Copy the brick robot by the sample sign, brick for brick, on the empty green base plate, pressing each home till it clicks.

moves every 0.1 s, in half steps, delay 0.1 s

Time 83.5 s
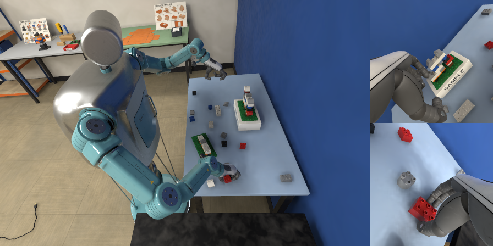C545 R532728371500600500597500523038t515520624i521573625m504574625e469649312 L529660491499600500402499520031t516485607i516421608m506456574e450647524

Rt500503500i500495500m500496500
Rt500503500i500495500m500496500
Rt500503500i500495500m500496500
Rt500503500i500495500m500496500
Rt500499500i500499500m500496500
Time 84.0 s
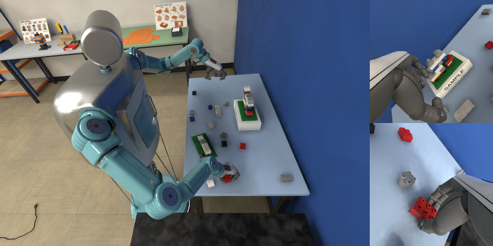C545 R532728371500600500597500523030t515523624i521567626m504569625e469649312 L529660491499600500402499520031t516485607i516421608m506456574e450647524

Rm500496500
Rt500502500i500497499m500501500
Rt501512498i500491498m500499499
Rt502521495i500487496m500496498
Rt502525493i499484495m500493498
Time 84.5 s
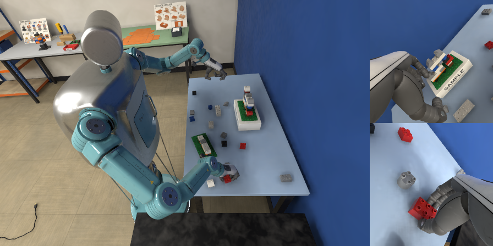C545 R532728371500600500597500523027t515524624i521565625m504567625e469649312 L529660491499600500402499520031t516485607i516421608m506456574e450647524

R500498500t502523493i499484495m500493498
R500492500i499483495m500493498
R502482501
R498458508
R493436517e512472485
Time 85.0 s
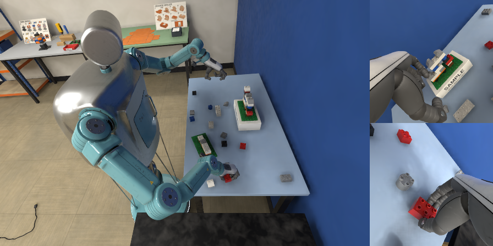C545 R532724372500600500597500523026t515525624i521565626m504567625e469647311 L529660490499600500402499520031t516485607i516421608m506456574e450647524

R480422542499498502500
R468422570
R458442594500496500500
R450466607e524514558
R447486612499498502500e523522575
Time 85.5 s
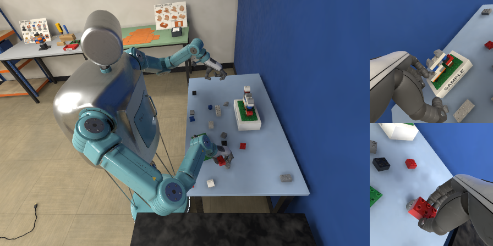C545 R523708391500600500597500525026t515525624i521565626m504567625e474645316 L529660491499600500402499520031t516485607i516421608m506456574e450647524

R448494614499496502500e519526584
R447500612e511528590
R447500612500496500500e505524595
R449500612e500520599
R449504611e494518600
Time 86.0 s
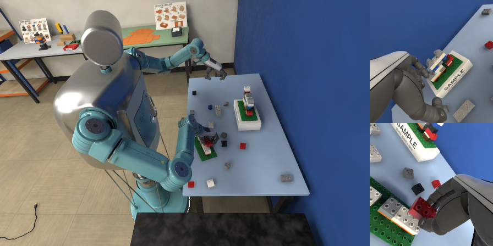C545 R509707420499600500596501527026t515525624i521565626m504567625e477651341 L529660490499600500402499520031t516485607i516421608m506456574e450647524

R454514601501496498500e483520593
R460526585e466532580
R473538555e462530554
R484544529502500501500
R495534511
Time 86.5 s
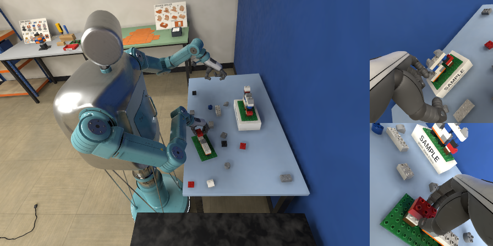C545 R500714439499600499596501529026t515525624i521565626m504567625e470657359 L529660491500600500402499520031t516485607i516421608m506456574e450647524

R499520502
hold
hold
R500500500
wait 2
R502502501501502496500
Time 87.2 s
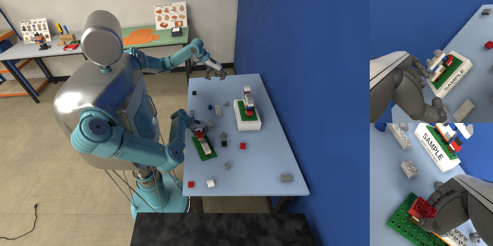C545 R500717439499600500596500529026t515525624i521565626m504567625e469658359 L529660491499600500402499520031t516485607i516421608m506456574e450647524

R504504501504506495500e487512503
R506508502
R506510500e485512502
R507508498e489510501
R505508497
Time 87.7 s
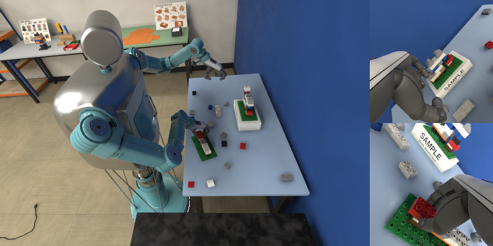C545 R502719439502600502596498526026t515525624i521565626m504567625e466661360 L529660491499600500402499520031t516485607i516421608m506456574e450647524

R502512499
R500516500
R500518500
R500520500498500499500
hold
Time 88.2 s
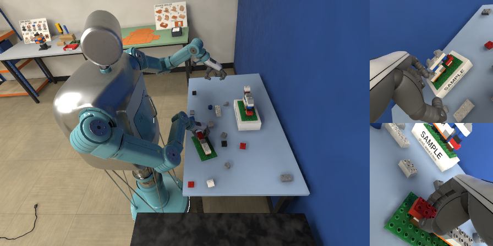C545 R502720439502600502596497526026t514524624i521564626m504566624e466661360 L529660490500600500402500520031t516485607i516421608m506456574e450647524

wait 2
R499516498 Lt501500501i500499502m500500501
Lt502504508i500494510m499499512
Lt503513515i502483516m498486535
Lt498522515i504478514m498463547
Lt497521508m499443537
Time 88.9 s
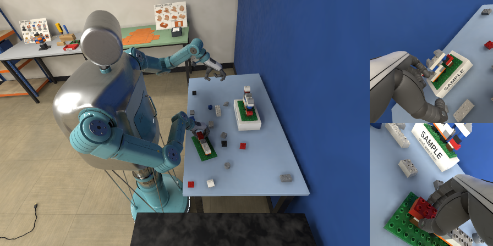C545 R502720439503600501596497526026t514524624i521564626m504566624e466661360 L529660490500600500402499520047t518493619i516408622m505452598e450647524

Lt500514502i504494501m500457518
Lt500506499i502497499m500475502
Lt500504499m500487499
hold
hold
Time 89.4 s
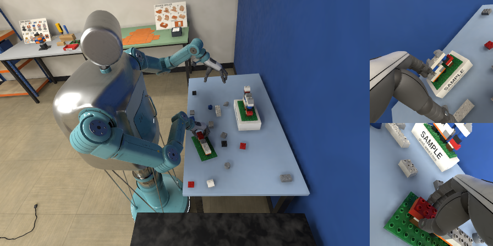C545 R502720439503600501596497526026t514524624i521564626m504566624e466661360 L529660490500600500402500520096t516511623i521398626m504397625e450647524

hold
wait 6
R499508498t501513497i500491497m500497499 Lt500489502i500503500m500505500
R499502498t500501500i500499500m500499500 Lt500484502i500508500m500511500
R498502499t500499500i500501500m500501500 Lt500484501i500509499m500512500
R498502499t500498500i500501500m500501500 Lt500488500i501506499m500512500
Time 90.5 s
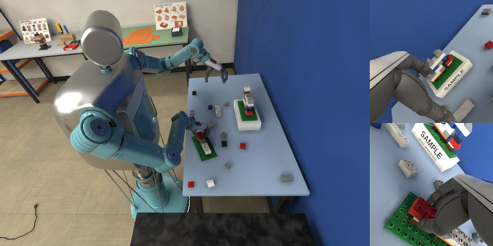C545 R502720439502600501596497526029t514523624i521566626m504567625e466661360 L530660491499600500402499520078t516498625i520407626m504403625e450647524

Rt500498500i500502500m500502500 Lt500489500i501507499m500512500
Rt500498500i500502500m500503500 Lt500493500i500511500m500512500
Rt500496500i500508500m500506500 Lt500494500i500511500m500512500
Rt500497500 Lt500496500i500505500m500505500
Rt501499500i500505499 Li500504500m500504500
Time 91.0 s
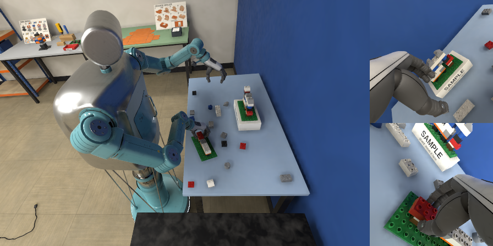C545 R502720439502600501596498526039t514519624i521573626m504573625e466662360 L529660491500600500402499520053t516487625i521419626m504420625e450647524

R500498500t501499500i500502499m500502500 Lt500499500i500502500m500501500
R502492501t501497500i500504499m500505500 L501508496500496500500t500493499i500506499m500503499
R502482499i500504500 L501518488500492500500t499500500i500501500m500501500
R505458491 L506542471500478500500t500494500i500505500m500503500
R508434477e524484471 L509566453501466498500t500502500i500498500m500500501
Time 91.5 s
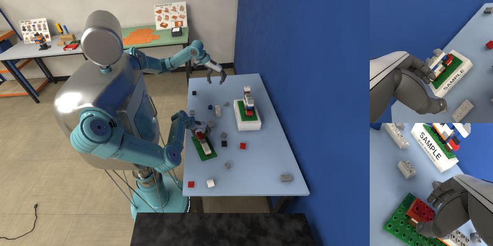C545 R502716439502600501596497526047t515516624i521578625m504578625e467661359 L530664488499600500401499513046t515483624i521423625m504422625e450650521

R522418448500502500500e536478445 L513584437500454500500
R538410415499504502500e539472419 L514592427500448500500
R546406386499504502500e534466397 L515594423501444498500m500499500
R550404371499504502500e527458385 L515596423501444498500
R547404366499506502500e518452382 L515596423500444500500
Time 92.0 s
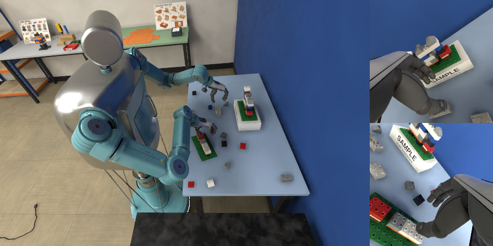C545 R511693416502600502597498524048t515516624i521578625m504578625e475653336 L534688470500600500406500467048t515485624i521421625m504422626e454665501

R543404365498506501500e508448386 L515596423500444500500
R539404365498506501500e499444390 L514596425502444499500
R534406368e489440395 L514594425502444499500
R529406371499504502500e482436400 L512588433501450498500
R525406372499506502500 L511578443500458500500
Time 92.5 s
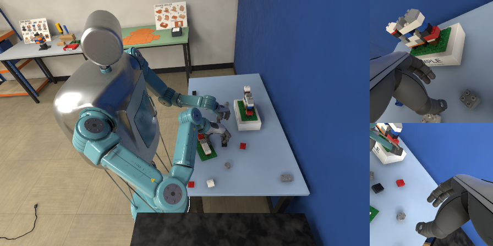C545 R521668381502600501598498520048t515516624i521578625m504578625e474638308 L537712450500600500433500426048t515485624i521421625m504422626e459672472

R520412373498506501500 L506556462500472500500
R515424376498506501500 L503530480500484500500
R508452378 L500512494
R504480379499504502500 L501504498
R500506380500506500500
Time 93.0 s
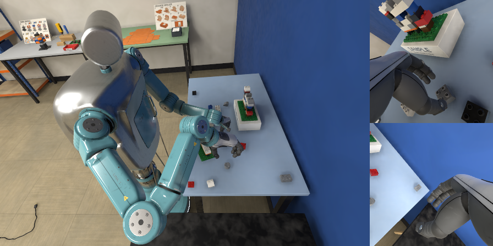C545 R524652349501600500599499515048t515516624i521578625m504578625e460626287 L538720445500600500444500417048t515485624i521421625m504422626e461670463

R495520381500506500500
R490526383499506502500
R487524387
R484524398500504500500
R484522415498504499500
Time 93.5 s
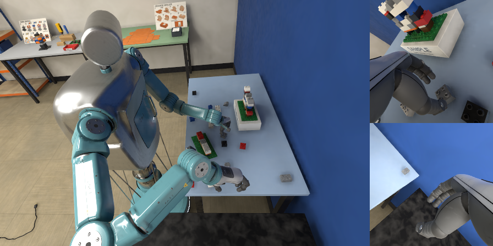C545 R521658319500600500599500511048t515516624i521578625m504578625e437617274 L538720445500600500444500417048t515485624i521421625m504422626e461670463

R488516445
R493508471500502500500
R496504491
R499502498
R500500500
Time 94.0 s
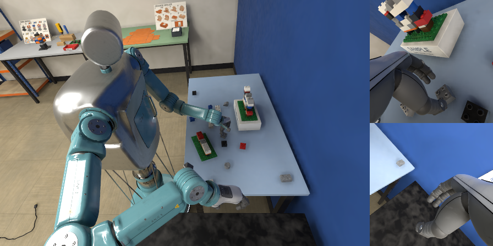C545 R519660311500600500600500509048t515516624i521578625m504578625e431614273 L538720445500600500444500417048t515485624i521421625m504422626e461670463

hold
hold
L499510498501500498500
L500520494
L499528496
L501528498t500498500i500502500m500502499
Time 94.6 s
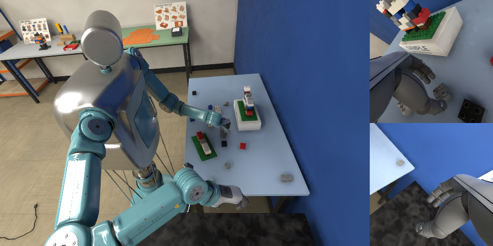C545 R519660311501600500600499509048t515516624i521578625m504578625e431614273 L538723444501600500444501417048t515485624i521421625m504422626e461671462

L500526500t500496500
L500518500t500498500m500502500
L500510500t500496500i500504500m500504500
Lt500496500i500504500m500504500
Li500504500m500505500
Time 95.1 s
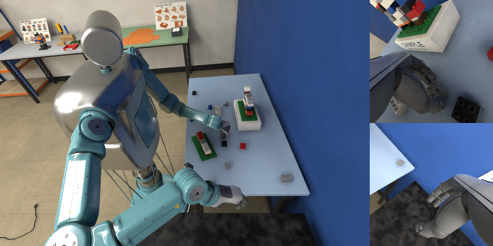C545 R519660311501600500600499509048t515516624i521578625m504578625e431614273 L538727444501600500444501417040t515481624i521426625m504426625e461671461

Lt500496500i500504500m500504500
Lt500496500i500504500m500504500
Li500504500m500504500
Lt500496500i500504500m500504500
Li500504500m500504500
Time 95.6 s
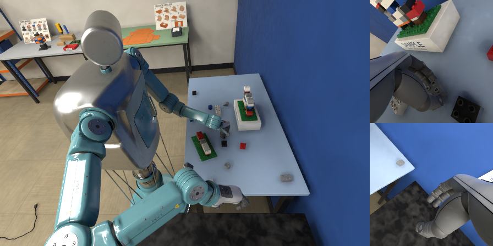C545 R519660311501600500600499509048t515516624i521578625m504578625e431614273 L538727444501600500444501417030t516476624i521431625m504432625e461671461

Lt499501500i500501500m500499500
Lt500492498i500504499m500502499
Lt501483495i500509497m500505498
L500498500t502476493i499513496m500508497
L499492498
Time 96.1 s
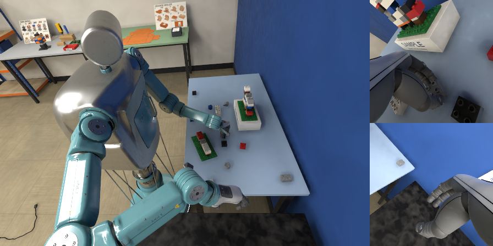C545 R519660311500600500600500509048t515516624i521578625m504578625e431614273 L538727444501600500444501417026t515474624i521433625m504432625e461671461

L495482495500502500500i499514496m500508497
L484460483500510500500
L470436465500522500500
L448424440500536500500
L431426419501548502500e467514514
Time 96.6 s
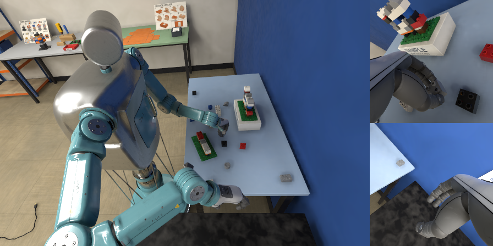C545 R519660311500600500600500509048t515516624i521578625m504578625e431614273 L530713435501600500429501430026t515474624i520433625m504433625e456673463

L419448408501554502500e468512510
L418472405501556502500
L426500414500552500500
L438518425500544500500
L457526451499530502500
